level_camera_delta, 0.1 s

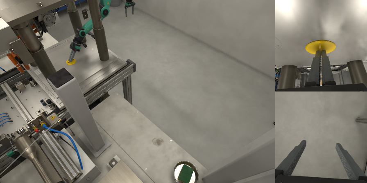R -88 1051 1873, 0 100 0, -82 0 -58, 80. L -547 965 1023, -47 73 -50, 73 0 -68, 3. Base. Camera 1946, 0 81 59, 100 0 0

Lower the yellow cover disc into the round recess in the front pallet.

R500500500 L501502501500500500521 B500500500
